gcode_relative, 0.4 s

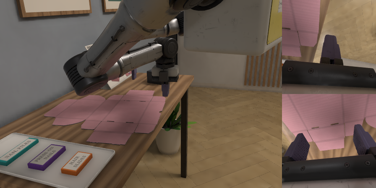R 531 -97 926, 0 0 -100, 91 41 0, 94. L 288 -78 897, 0 0 -100, -91 -41 0, 0. Base. Camera -195 646 1207, 61 -72 -34, -78 -63 -5

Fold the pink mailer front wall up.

T1 G91 G1 X-3.3 Y13.1 Z-75.3 A0.0 B0.0 C0.5 S59.6
T2 G91 G1 X19.2 Y-18.8 Z-76.2 A0.1 B0.1 C0.8 S0.0
